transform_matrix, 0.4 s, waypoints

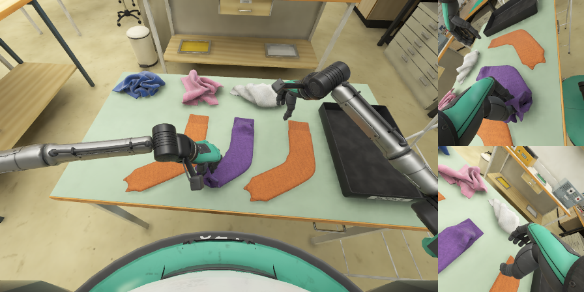R 535 -218 918, 0 0 -100, 100 7 0, 54, tips 15 12 124, 21 81 126, 4 81 125, -13 82 122, -28 84 109. L 333 36 851, -7 11 -99, -54 83 13, 0, tips 14 -38 125, 21 -51 126, 2 -50 126, -13 -47 122, -28 -49 110. Base. Head 0 54. Camera 93 0 1371, 54 0 -84, 0 -100 0
right matrix: -0.074 0.997 -0.004 0.535 0.997 0.074 -0.002 -0.218 -0.001 -0.004 -1.000 0.918; gripper: 0.054; thumb: 0.015 0.012 0.124; index: 0.021 0.081 0.126; middle: 0.004 0.081 0.125; ring: -0.013 0.082 0.122; little: -0.028 0.084 0.109
left matrix: -0.841 -0.537 -0.067 0.333 -0.541 0.834 0.105 0.036 0.000 0.125 -0.992 0.851; gripper: 0.000; thumb: 0.014 -0.038 0.125; index: 0.021 -0.051 0.126; middle: 0.002 -0.050 0.126; ring: -0.013 -0.047 0.122; little: -0.028 -0.049 0.110
base: 0.000 0.000 0.000
head: 0.000 0.949

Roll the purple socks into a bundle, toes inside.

right matrix: -0.074 0.997 -0.004 0.535 0.997 0.074 -0.001 -0.218 0.000 -0.004 -1.000 0.918; index: 0.021 0.082 0.126
left matrix: -0.841 -0.515 -0.166 0.347 -0.541 0.800 0.260 0.014 -0.001 0.309 -0.951 0.856; thumb: 0.021 -0.081 0.101; index: 0.018 -0.026 0.113; middle: 0.005 -0.038 0.119; little: -0.028 -0.050 0.110
